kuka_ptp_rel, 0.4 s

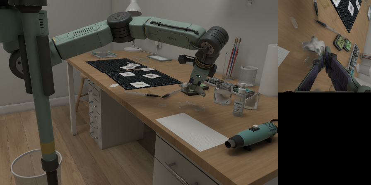R joints 51 111 103 71 -83 -112 -16, 428 -577 832, 62 16 -77, 78 -18 60, 2. Torso joints 497. Camera -454 -579 1101, 91 23 -34, 25 -97 4

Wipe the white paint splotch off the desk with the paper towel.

PTP_REL {A1 -0.01, A2 0.04, A3 -0.03, A4 0.05, A5 -0.02, A6 -0.04, A7 -0.03}
GRIP(4.9)
